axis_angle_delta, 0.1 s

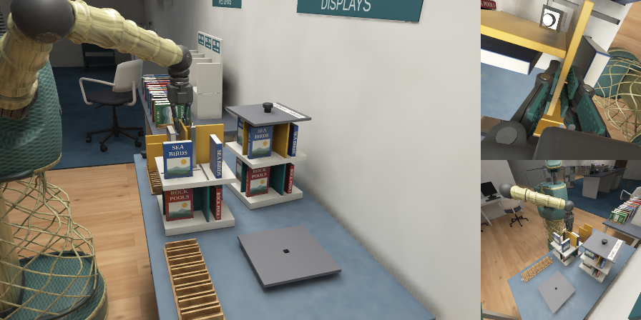R 590 -355 323, 2 0 -100, -100 9 -1, 14. Base. Camera 275 -1562 725, 38 84 -39, 92 -40 4

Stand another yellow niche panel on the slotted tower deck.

position: 0.0 0.0 0.5
base: 0.0 0.0 0.0
